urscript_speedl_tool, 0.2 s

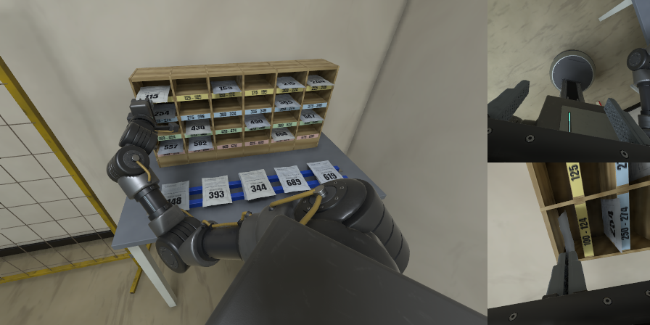R -319 274 651, -21 -6 98, -1 100 6, 2. L -274 112 -47, 0 100 0, 55 0 83, 110. Base. Head -57 39. Camera 1401, 0 63 78, 100 0 0

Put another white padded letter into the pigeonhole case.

speedl(in_tool([-0.001, 0.023, 0.183, -0.18, -0.01, 0.03]), a=5) # right
rq_move(254) # right
speedl(in_tool([0.000, 0.000, 0.000, 0.00, 0.00, 0.00]), a=5) # left
rq_move(0) # left
set_base([0.000, 0.000, 0.00])
set_head([0.00, 0.00])
